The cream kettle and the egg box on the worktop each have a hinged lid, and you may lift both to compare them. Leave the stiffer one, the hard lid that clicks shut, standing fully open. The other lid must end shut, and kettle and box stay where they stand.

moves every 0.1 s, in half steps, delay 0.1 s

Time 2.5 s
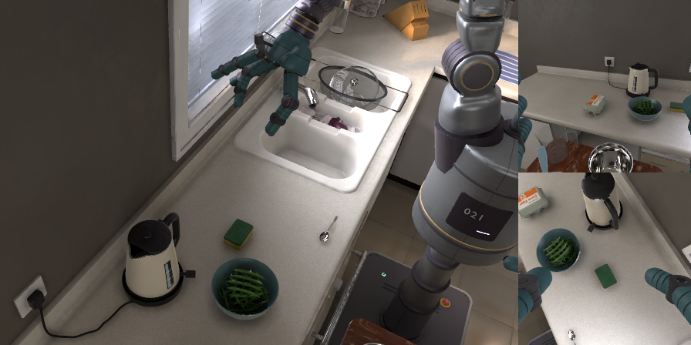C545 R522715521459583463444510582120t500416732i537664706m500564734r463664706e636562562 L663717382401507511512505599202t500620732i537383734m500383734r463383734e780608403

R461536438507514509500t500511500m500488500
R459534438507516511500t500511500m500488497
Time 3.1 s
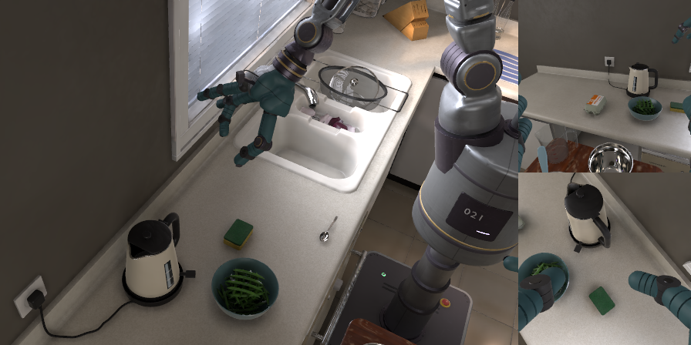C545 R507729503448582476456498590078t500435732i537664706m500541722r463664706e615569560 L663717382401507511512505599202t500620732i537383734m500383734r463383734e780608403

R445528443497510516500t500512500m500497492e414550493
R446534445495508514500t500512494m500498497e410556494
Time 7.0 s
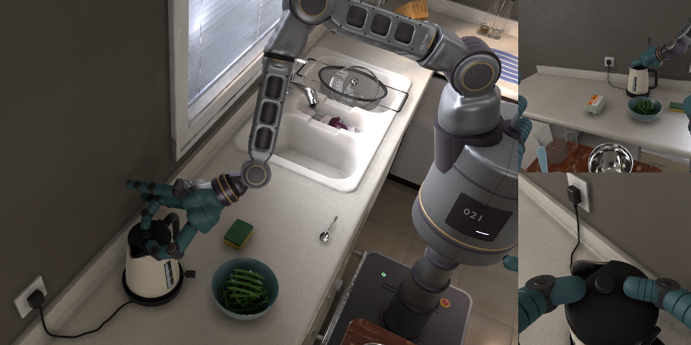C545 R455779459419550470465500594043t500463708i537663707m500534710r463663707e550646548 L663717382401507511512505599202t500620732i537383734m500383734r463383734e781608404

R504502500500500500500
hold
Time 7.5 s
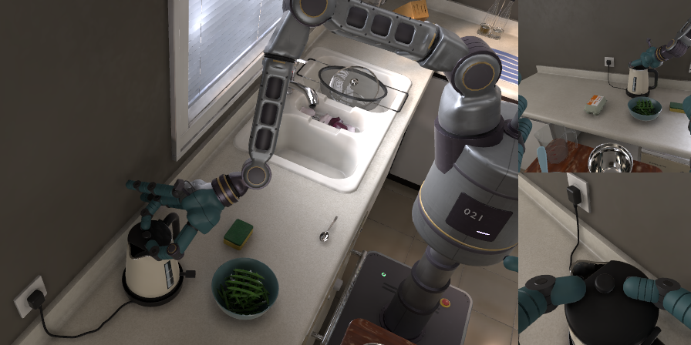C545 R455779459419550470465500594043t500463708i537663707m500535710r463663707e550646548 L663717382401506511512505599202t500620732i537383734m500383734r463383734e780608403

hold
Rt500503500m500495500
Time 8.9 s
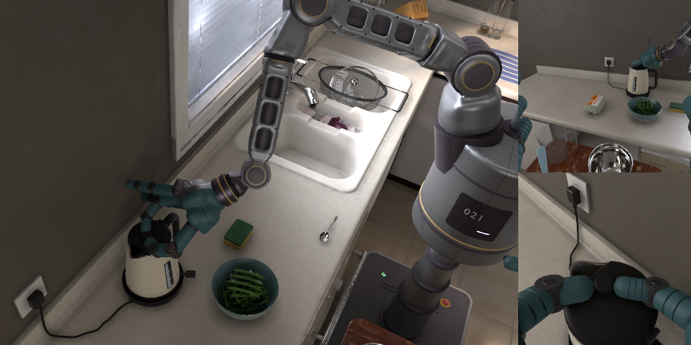C545 R455779460418550470465500594022t500472708i537663707m500523711r463663707e550646548 L663717382401507511512505599202t500620732i537383734m500383734r463383734e780608403

Rt500503499m500496498
Rt500510496i500496503m500486493r500496503
Rt500516492i500491507m500477486r500491507
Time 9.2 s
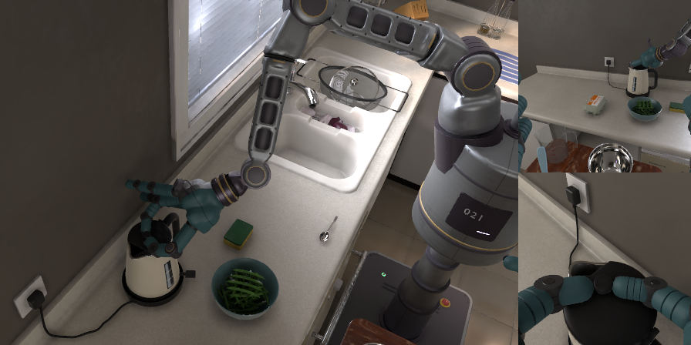C545 R455779460419550470465500594021t500472708i537663708m500521711r463663708e550646548 L663717382401507512512505599202t500620732i537383734m500383734r463383734e780608403

Rt500516491i500488510m500474484r500488510
R506502497497500508500t500516492i500491507m500474485r500491507e492534503
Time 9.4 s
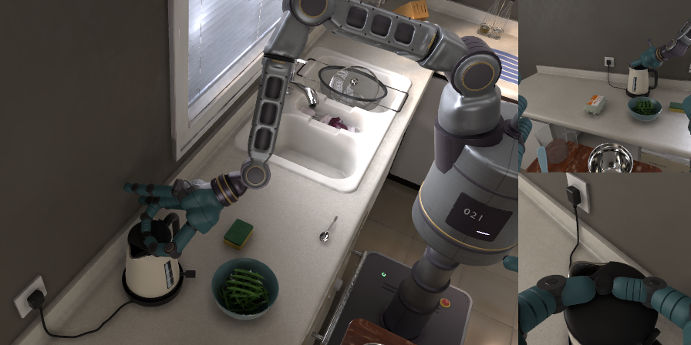C545 R455780459419550470465500594016t500475707i537653716m500520709r463653716e550646548 L663717382401507511512505599202t500620732i537383734m500383734r463383734e780608403

R503502490492500521500i500494504r500494504
R499500484487500531500i500495503m500474486r500495503
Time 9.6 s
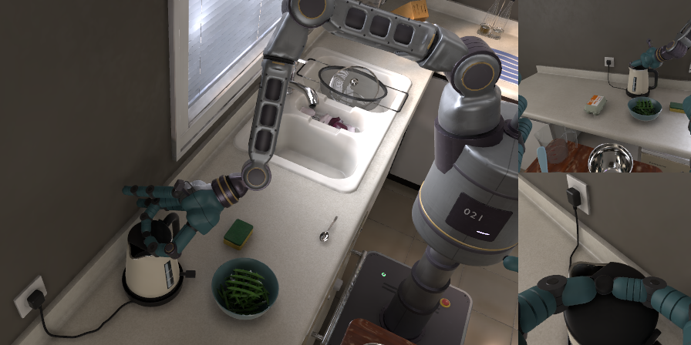C545 R455780459417546470465499594016t500476706i537647721m500520709r463647721e550648549 L663717382401507512512505599202t500620732i537383734m500383734r463383734e780608403

R498500480483500535500t500514493i500498502r500498502
R498502480481500535500
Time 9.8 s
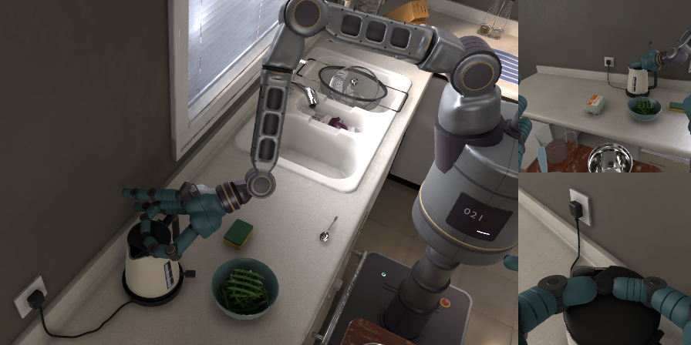C545 R454779458412536468465500594016t500477706i537639726m500521709r463639726e548655550 L663717382401507512512505599202t500620732i537383734m500383734r463383734e780608404

R497502484477500530500
R501500486474500528500t500514493i500500499r500500499
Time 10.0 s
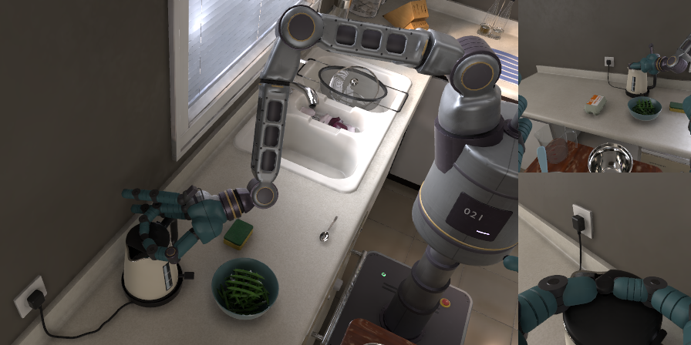C545 R453779457409525466465500594016t500477706i537642724m500521709r463643724e547665550 L663717382401507511512505599202t500620732i537383734m500383734r463383734e780608404

R499500486468500527500i500497502m500473485r500496503
R499506486468500525500i500495503r500493504
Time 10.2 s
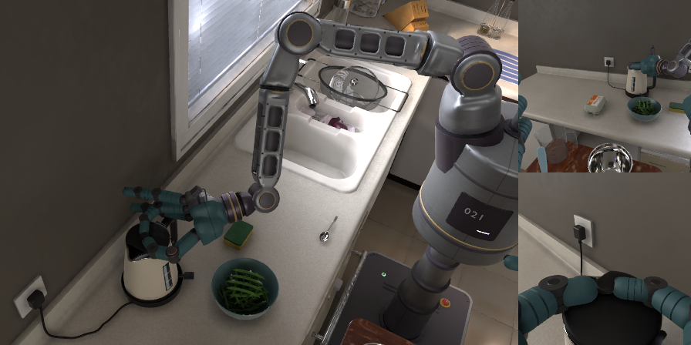C545 R453777457408517466466502594016t500478706i537641724m500522709r463643723e546669550 L664716382401506512512505599202t500620732i537383734m500383734r463383734e780608403

R499506486468500521500i500493504r500492505
R499506486466498517500i500497502r500493504
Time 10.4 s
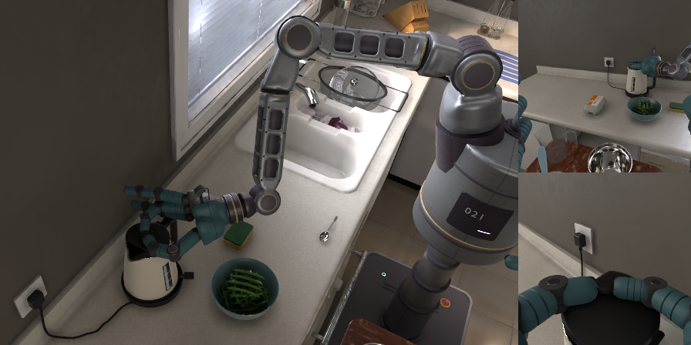C545 R454776458407513465466503594016t500477706i537639726m500521710r463648720e546673550 L664716382401506511512505599202t500620732i537383734m500383734r463383734e780609403

R501506488467498511500i500497501
R501506488t500515491i500498501 L498498500
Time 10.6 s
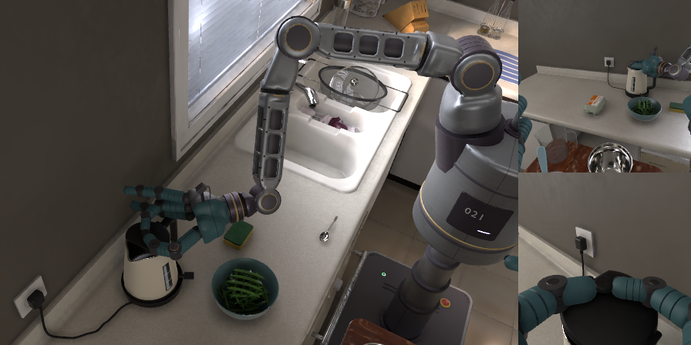C545 R454775459407511464465506593016t500476707i537636728m500520710r463644723e546674552 L664717382401506512512505599202t500620732i537383734m500383734r463383734e780609403

hold
R499510484475502512500i500496502
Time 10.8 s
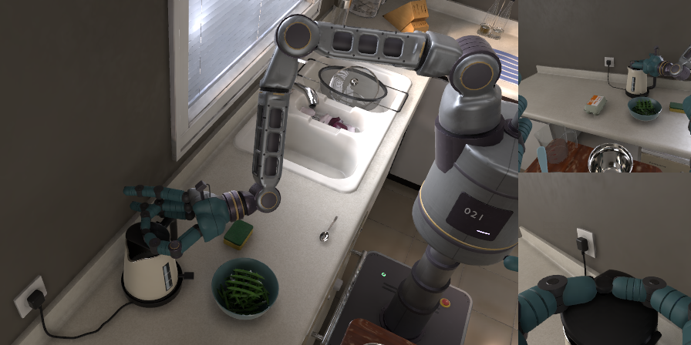C545 R454774459408511463464508593016t500476707i537634728m500520710r463644723e546673553 L663717382401506511512505599202t500620732i537383734m500383734r463383734e780609403

hold
hold
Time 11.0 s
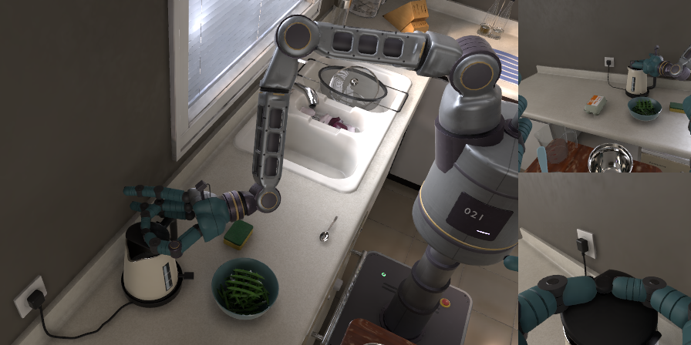C545 R454774459408510463464508593016t500476707i537632729m500520710r463644723e546673553 L664717382401506511512505599202t500620732i537383734m500383734r463383734e780609403

hold
R499510484480502504500t500512493i500498501m500477487
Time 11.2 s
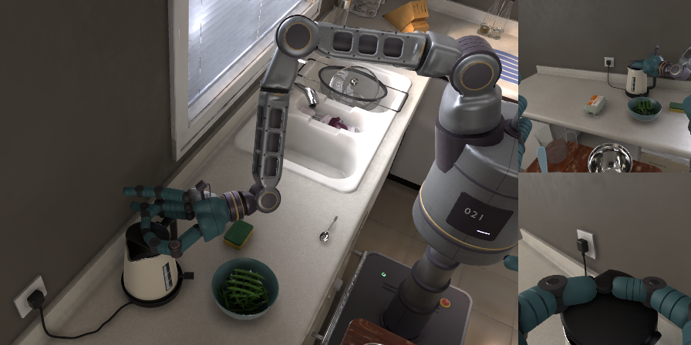C545 R454774459408510463464508593016t500476707i537631730m500520710r463644723e546674553 L664717382401506511512505599202t500620732i537383734m500383734r463383734e780609403

R499508486484500495500t500511494m500480489
R499502490489500485500t500509495i500498501m500482491
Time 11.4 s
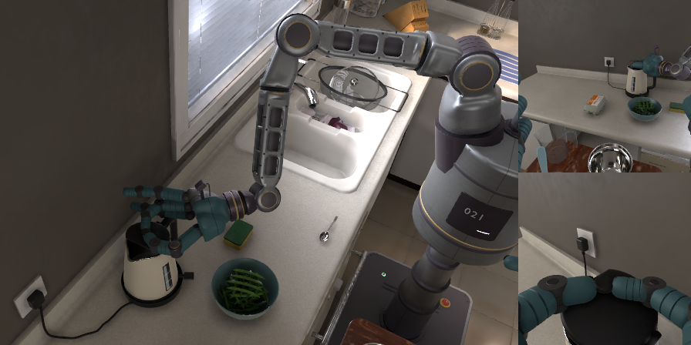C545 R454774459408513463464508593016t500476707i537630730m500520710r463643723e546673553 L663717382401506511512505599202t500620732i537383734m500383734r463383734e780609403

R501494494492498477500m500484492
R504484500486496475500t500508496m500485493
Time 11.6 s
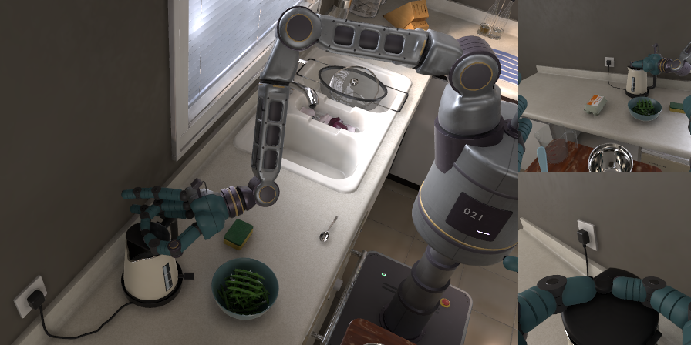C545 R454775458410521462464510593016t500476707i537629731m500520710r463638727e547668554 L663717382401506511512505599202t500620732i537383734m500383734r463383734e780609403

R507474511478494474500i500499500m500486493
R510470519470490475500t500507496
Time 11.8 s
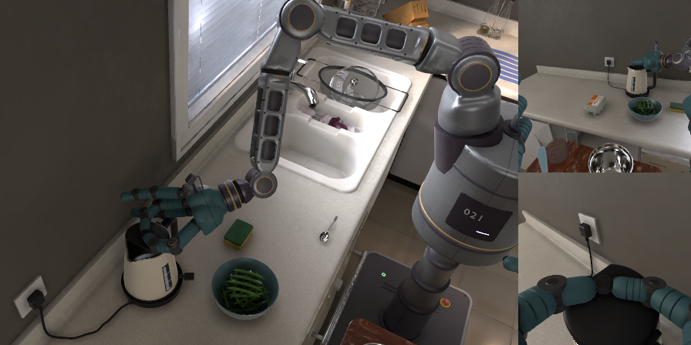C545 R454775458413528460463517591016t500475707i537629731m500520710r463634729e548661556 L663717382401507512512505599202t500620732i537383734m500383734r463383734e780609403

R512466523465486481500i500499500m500487493
R514468527465482487500i500497501
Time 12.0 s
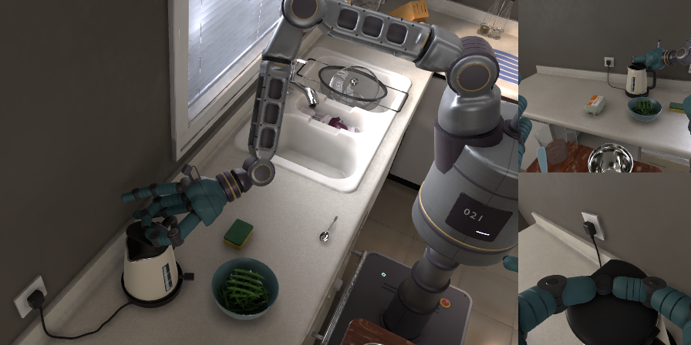C545 R455772460417530454462530588017t500475707i537628731m500520710r463634729e549657563 L663717382401506512512505599202t500620732i537383734m500383734r463383734e780608403

R514470529465480491500t500507497e523534608 L504498500
R515474531466480493500
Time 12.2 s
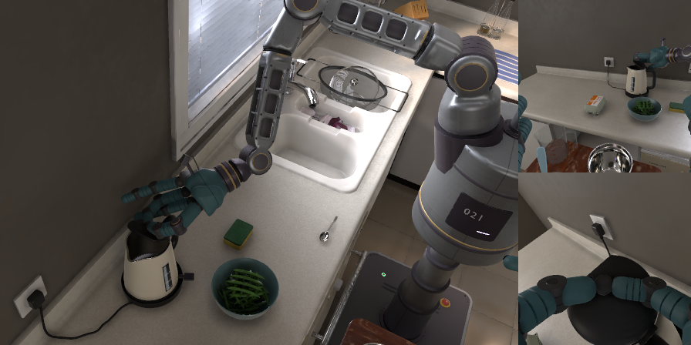C545 R457769462421528446459542581016t500475707i537626732m500520710r463633730e551657572 L663717382401506512512505599202t500620732i537383734m500383734r463383734e781608403

R515478533466478497500i500498500m500487494
R517480536466478503500m500488494
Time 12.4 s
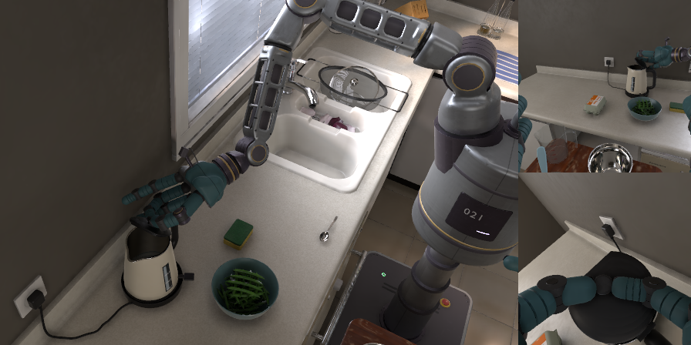C545 R458767465425524438456552573016t500476707i537625732m500520710r463633730e554661583 L663717382401507512512505599202t500620732i537383734m500383734r463383734e781608403

R517484538463480507500
R517488538463482511500
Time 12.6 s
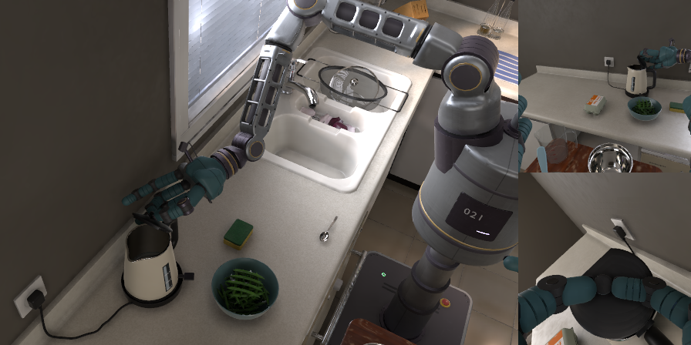C545 R460765468430516430450560563016t500476707i537623732m500520710r463633730e557667593 L663717382401507512512505599202t500620732i537383734m500383734r463383734e781608403

R517492534465482513500
R518496530469484513500
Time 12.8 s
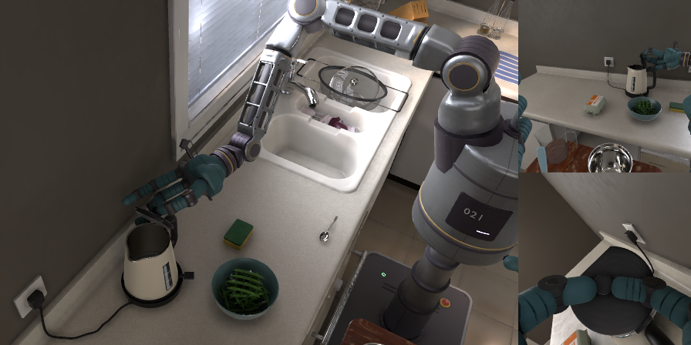C545 R461764471434504425445565552016t500476707i537624732m500520710r463633730e560677600 L663717382401507512512505599202t500620732i537383734m500383734r463383734e781608403

R516498527473486512500
R514498519481490508500t500507497m500487494
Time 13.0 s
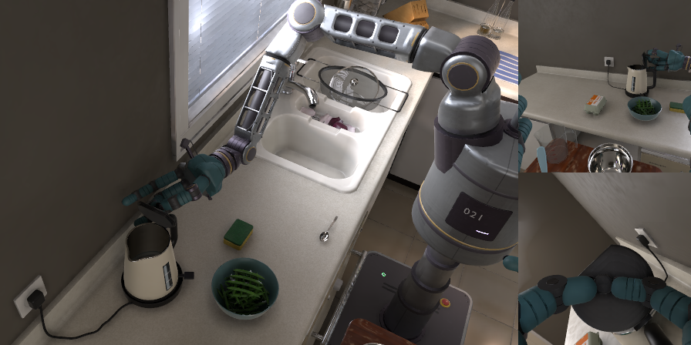C545 R463764474438494422440568542015t500476707i537624732m500520710r463633730e562685602 L663717382401507512512505599202t500620732i537383734m500383734r463383734e780608403

R509498511488494505500
R506496504494498503500
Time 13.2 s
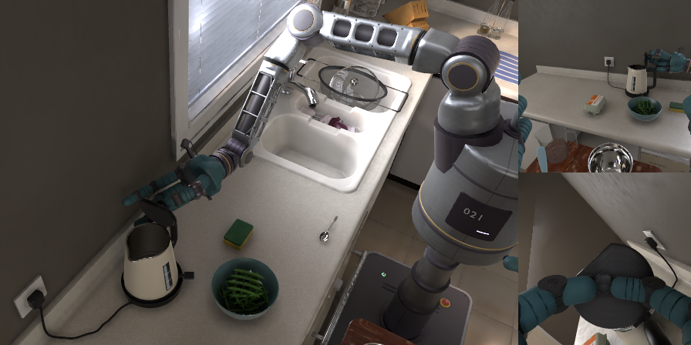C545 R464764476441487420436568536015t500476707i537624732m500519710r463633730e562690603 L663717382401507512512505599202t500620732i537383734m500383734r463383734e780608403

hold
hold
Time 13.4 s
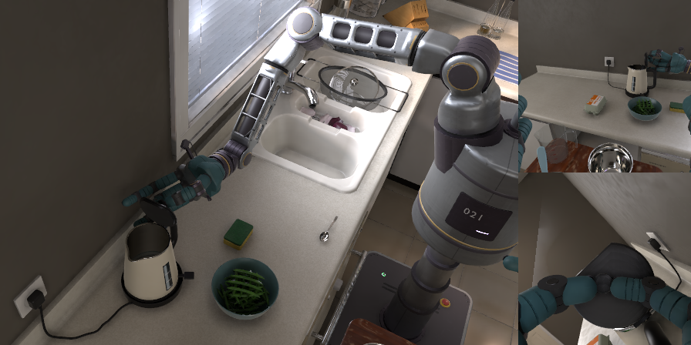C545 R464764476442485420436569534015t500476707i537624732m500519710r463633730e562693602 L663717382401507511512505599202t500620732i537383734m500383734r463383734e780608403

hold
R506496501t500504498m500494497r500505497
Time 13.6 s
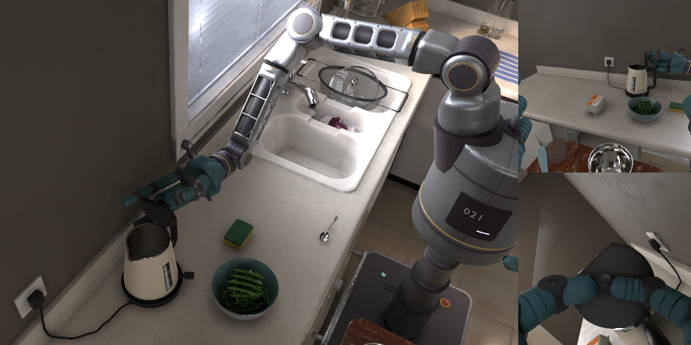C545 R464764476442485420436569534015t500476707i537624732m500519710r463633730e562693602 L663717382401507512512505599202t500620732i537383734m500383734r463383734e780609403

Rt500501500m500499500r500501500
R508496499t500499500m500501500
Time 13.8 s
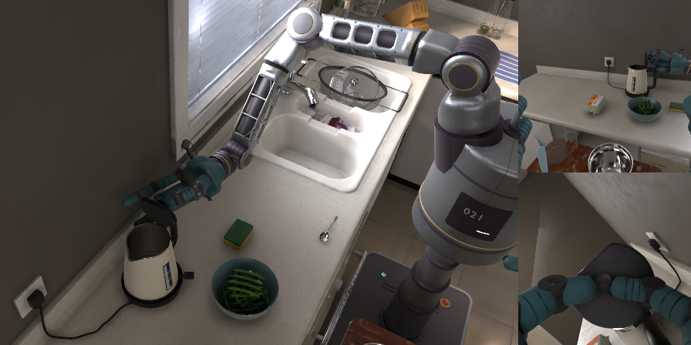C545 R464764476442485420436568534015t500476707i537624732m500520710r463633730e562693602 L663717382401507511512505599202t500620732i537383734m500383734r463383734e781609403

Rt500498500m500501500
R508496501t500497500m500502500
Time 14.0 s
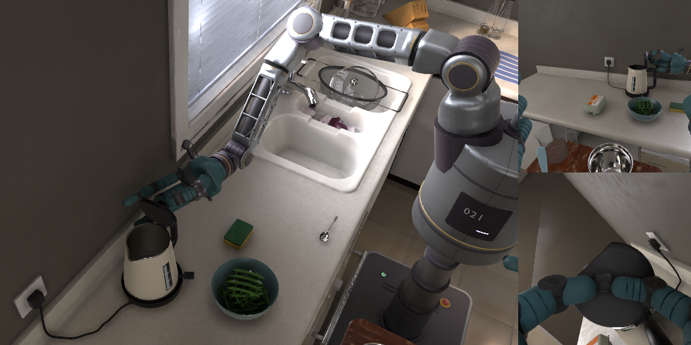C545 R465765476442485420436569534017t500475708i537624732m500521710r463634730e562693602 L663717382401507511512505599202t500620732i537383734m500383734r463383734e781609403

R510494505t500496500i500503499m500503500r500502499
R515492509t500492500i500519490m500510500r500516490
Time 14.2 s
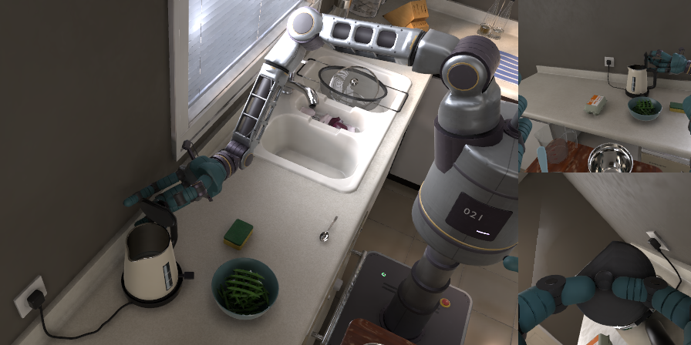C545 R465765476442485420436569534020t500474708i537624732m500522710r463634729e562693602 L663717382401507511512505599202t500620732i537383734m500383734r463383734e781609403

R523490516t500489500i500522488m500515499r500513491
R538482525t500491500i500527484m500512500r500519486e516486529
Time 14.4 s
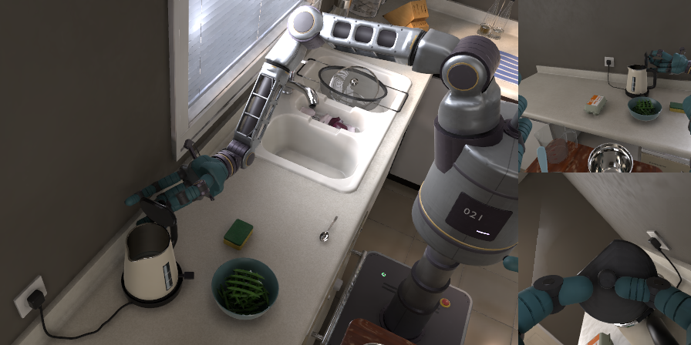C545 R467764477442485420436569534029t500470708i537634727m500527710r463641725e563692603 L663717382401507512512505599202t500620732i537383734m500383734r463383734e781609403

R555472533i500523485m500506500r500512491e524476544
R571460536i500517487m500500501r500512491
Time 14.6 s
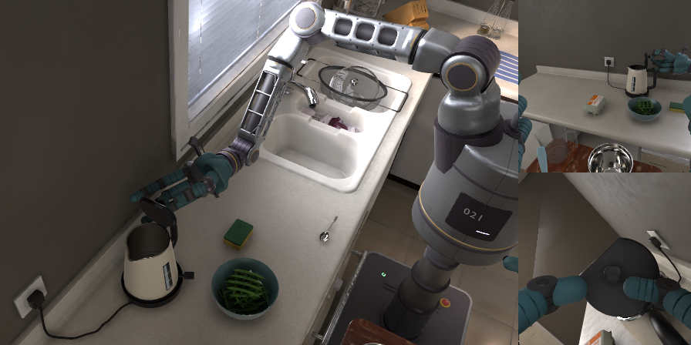C545 R471763479441486420436569535043t500464707i537650718m500535710r463647721e564690606 L663717382401507512512505599202t500620732i537383734m500383734r463383734e780609403

R579450535i500509492r500515487
R582444529i500503497
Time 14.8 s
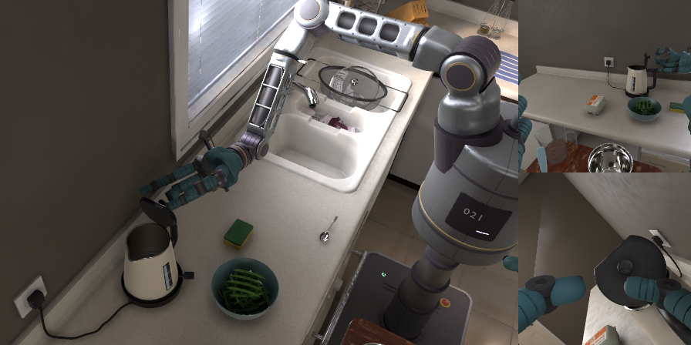C545 R478759483441486421437569536044t500463707i537660711m500535711r463651718e568686612 L663717382401506512512505599202t500620732i537383734m500383734r463383734e781609403

R580440523i500504497
R573444516i500504496r500506494
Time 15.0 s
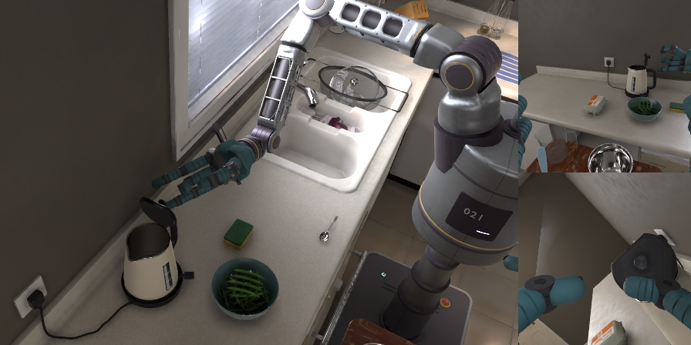C545 R486754486440487421437569536044t500462707i537658712m500535711r463657713e571680617 L663717382401506512512505599202t500620732i537383734m500383734r463383734e781609403

R563450513i500506494r500506494
R545462508i500504496e518482522
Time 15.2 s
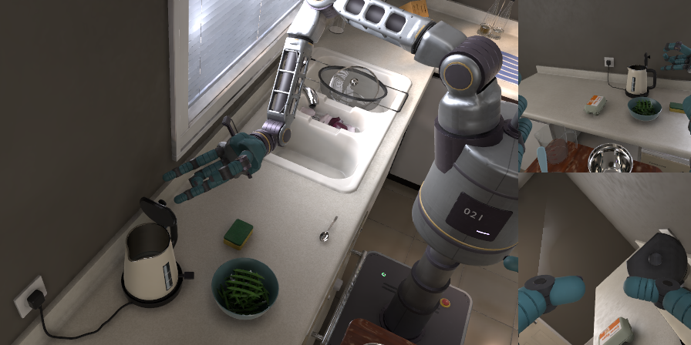C545 R494748487440487421437569536044t500462708i537660710m500535711r463657713e574674621 L663717382401506512512505599202t500620732i537383734m500383734r463383734e780609403

R528474506r500511491e513494515
R514486503e502504502
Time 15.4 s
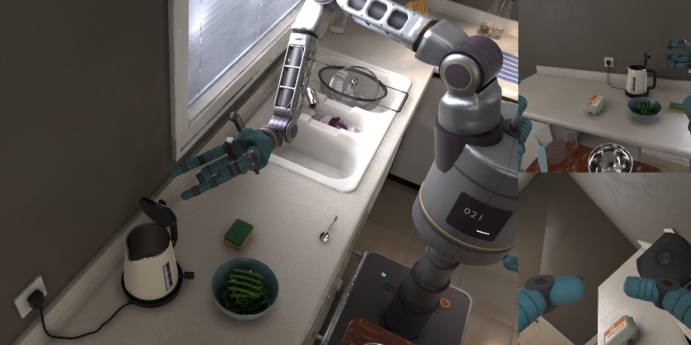C545 R498745488441487421437569536044t500462708i537664707m500535711r463656714e576671623 L663717382401506512512505599202t500620732i537383734m500383734r463383734e780609403

Rr500506494
Rr500502498
